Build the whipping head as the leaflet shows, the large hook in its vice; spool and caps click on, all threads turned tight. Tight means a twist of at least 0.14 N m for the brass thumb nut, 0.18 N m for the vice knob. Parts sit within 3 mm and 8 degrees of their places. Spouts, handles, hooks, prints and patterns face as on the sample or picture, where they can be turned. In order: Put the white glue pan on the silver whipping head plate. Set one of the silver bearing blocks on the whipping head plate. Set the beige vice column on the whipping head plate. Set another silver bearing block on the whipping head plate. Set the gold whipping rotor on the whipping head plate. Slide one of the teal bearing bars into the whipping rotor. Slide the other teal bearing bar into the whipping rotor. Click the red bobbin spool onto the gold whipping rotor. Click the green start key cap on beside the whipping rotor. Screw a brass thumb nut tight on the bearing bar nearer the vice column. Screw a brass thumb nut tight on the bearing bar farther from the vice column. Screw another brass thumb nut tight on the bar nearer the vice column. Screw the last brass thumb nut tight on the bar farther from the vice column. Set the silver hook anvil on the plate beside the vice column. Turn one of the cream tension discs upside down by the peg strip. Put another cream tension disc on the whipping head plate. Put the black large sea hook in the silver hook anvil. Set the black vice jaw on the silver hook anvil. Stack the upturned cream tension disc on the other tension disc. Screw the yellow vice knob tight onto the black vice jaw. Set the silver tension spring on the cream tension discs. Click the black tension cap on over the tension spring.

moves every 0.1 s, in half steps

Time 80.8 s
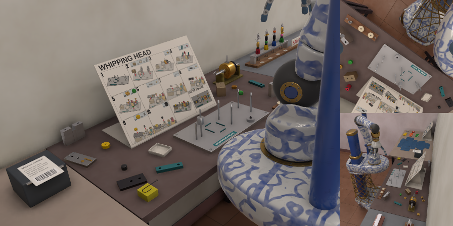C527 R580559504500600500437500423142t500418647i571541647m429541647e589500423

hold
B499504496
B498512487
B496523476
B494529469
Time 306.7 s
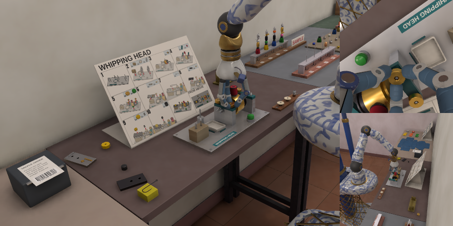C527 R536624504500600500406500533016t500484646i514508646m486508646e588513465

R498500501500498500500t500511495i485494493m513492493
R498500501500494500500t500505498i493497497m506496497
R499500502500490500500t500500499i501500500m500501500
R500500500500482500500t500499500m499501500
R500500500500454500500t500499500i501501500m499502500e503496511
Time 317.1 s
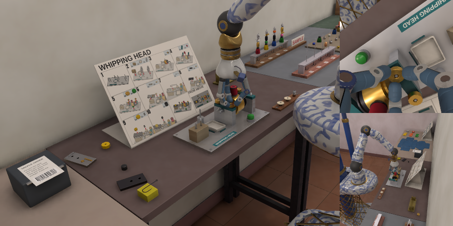C527 R536624505500600500405500532017t500483645i514510645m485506644e588512466

R500506500500490500500t500498500i501501500m498501500
R500506500500480500500t500498500i502501500m498501500
R500504500500452500500t500498500i502501500
R499502502500424500500m499501500
R499502502500410500500e504488528
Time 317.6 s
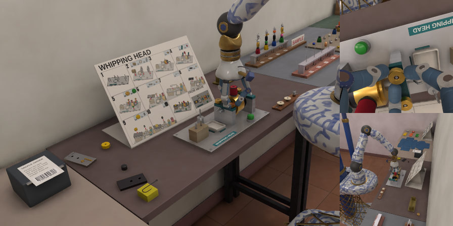C527 R536625505500600500400500492022t500480645i516511645m483507645e589510470

R500500500500406500500t500497502i504501502m498504502
R501500498500406500500t500501500i499498500m503501500
R500500500500414500500t500506498i492494497m509497497
R498502499500448500500t500513494i484490492m516491492
R500500500500484500500t500515493i482489489m519489489
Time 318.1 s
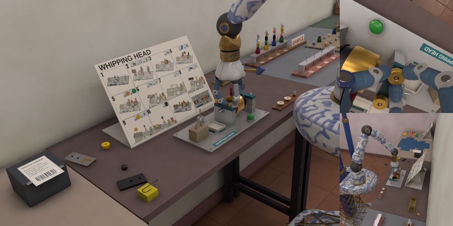C527 R536625504500600500426500433016t500483644i514509644m486506644e590508476

R500498500500502500500i482489489m518491489
Rm518493490
Rt500510495i486491491m515495492
hold
R502498501500504500500
R502498501500522500500e499502487
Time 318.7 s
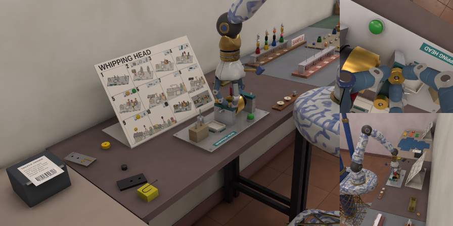C527 R536625505500600500423500436016t500484644i514509644m487507644e590508476

R502496501500540500500
R502496501500552500500
R502496501500558500500t500512494i482491489m515491490
R502496499500562500500t500513494i480492489m515489490
R500498500500562500500i479493489e496510476
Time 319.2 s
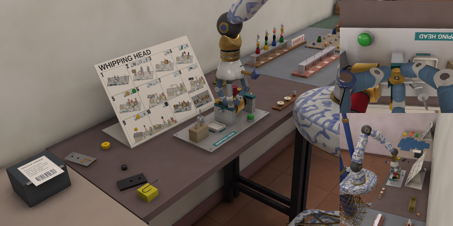C527 R536625505500600500402500480016t500484644i516504644m489511644e589509472

R500498500500560500500t500512494i478495489m514486490
R500496500500560500500i477498489m513484490
R500498500500562500500
R500498500500556500500i476501488m511481489e494512476
R500498500500536500500
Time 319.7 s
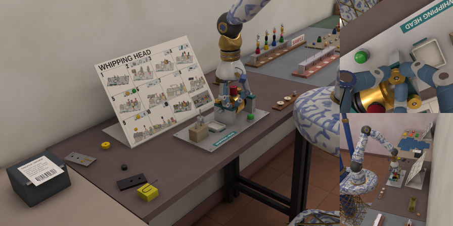C527 R536625505500600500405500530016t500484644i516504644m491513644e588512466

Ri475502488m509479490
R502498501500504500500
Ri478498489m508478490
hold
Rt501510495i485495492m509485492
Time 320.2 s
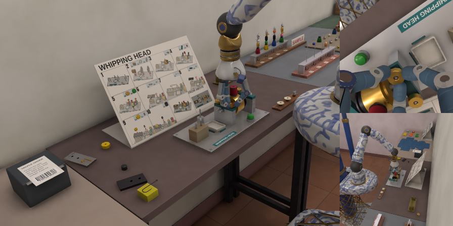C527 R536625505500600500405500533015t500483645i513509644m490511644e587513465

R502498501500500500500t500503499i495499498m503495498
R502498501500498500500t500499500i501500500m500501500
R502498501500496500500t500499500i501501500m499501500
R500498500500494500500t500498500m498500500
R500496500500492500500i500501500
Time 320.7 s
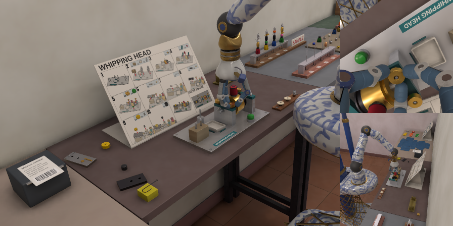C527 R536624505500600500404500529021t500481645i516509645m489514645e588512466

R500496500500492500500m498499500
hold
R500498500
hold
hold
R502480501t500499501i502501501m496500501
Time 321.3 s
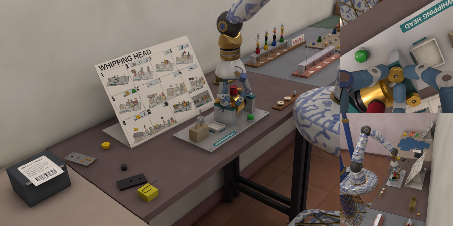C527 R536624505500600500404500526021t500481645i516510645m487513645e588512466

R501458504t500497501i503501501m494499501
R504432516i504502501m494499501
R503418532m496499501e536474519
R508422559t500498501e524480526
R511438584m498500501
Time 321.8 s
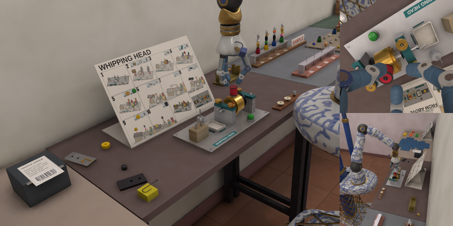C527 R537606513500600500404500526029t500477647i520512646m481511646e596506471

R512462605
R513482614
R515494616
R514498612502502501500t500498499i503501500m497501500
R512500597502518501500t500497500i503502501m497502500e457520534
